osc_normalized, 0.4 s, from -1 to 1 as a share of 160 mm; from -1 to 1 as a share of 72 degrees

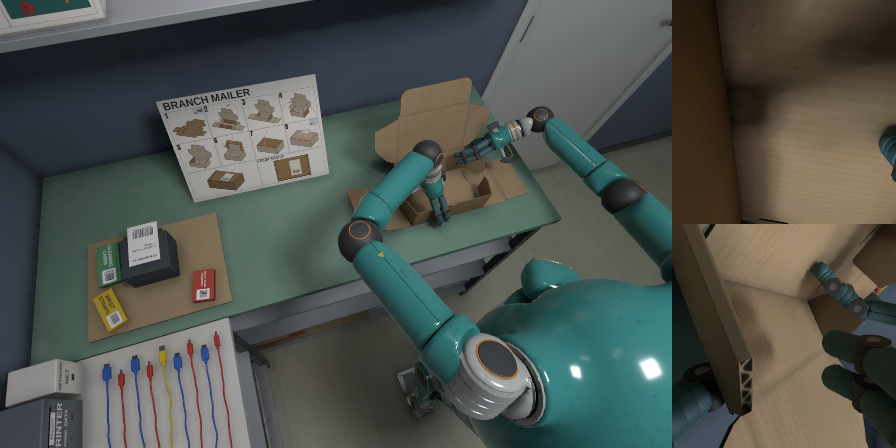R 601 -82 75, 7 89 -46, -71 37 61, 47, tips 0 -33 146, 12 31 147, -12 30 146. L 485 40 27, -11 -28 -95, 99 2 -12, 113, tips 0 67 146, 12 -66 145, -12 -60 147. Base. Camera 41 486 959, 44 -14 -89, -28 -96 1

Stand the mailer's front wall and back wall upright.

[-0.111, -0.031, -0.008, 0.018, -0.162, 0.135, 0.32, 0.000, 0.010, -0.001, 0.000, 0.000, 0.000, 0.000, 0.000, 0.000, 0.000, 0.000, 0.000, 0.000, 0.000, 0.000, -0.79, 0.000, 0.000, 0.000, 0.000, 0.000, 0.000, 0.000, 0.000, 0.000, 0.000, 0.000, 0.000]
